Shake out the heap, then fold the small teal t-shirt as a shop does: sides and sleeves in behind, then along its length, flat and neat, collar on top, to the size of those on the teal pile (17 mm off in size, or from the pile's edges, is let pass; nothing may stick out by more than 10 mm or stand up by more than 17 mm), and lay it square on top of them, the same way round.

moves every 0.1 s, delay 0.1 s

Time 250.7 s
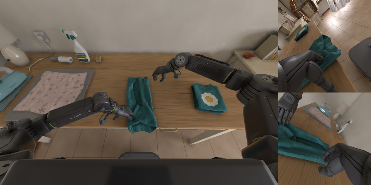C555 R532621358500600500407500536020t512523605i518555605m503555606r490556602l476558592e599565294 L477643303486599498402486488081t513511603i518413605m503410605r490410602l476412586e395594268 E500554

hold
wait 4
L498490500e497493505
L497479501
L494466504
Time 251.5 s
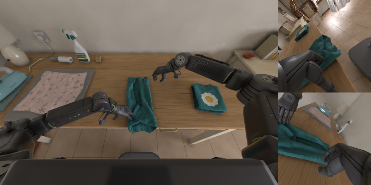C555 R532621358500600500407500536020t512523605i518555605m503555606r490556602l476558592e599565294 L476641302486599498402486488081t513511603i518413605m503410605r490410602l476412586e394594268 E500554

L491459506
L489456510
L487457513
L488462514e493476511
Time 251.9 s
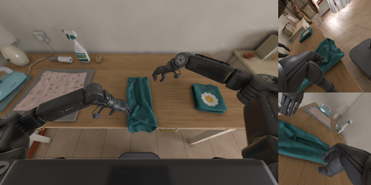C555 R532620358500600500407500536020t512523605i518555605m503555606r490556602l476558592e599565294 L474630305486599498402486488081t513511603i518413605m503410605r490410602l476412586e392588271 E500554

L489468514e493475511
L492480509e495481508
L496489505
hold
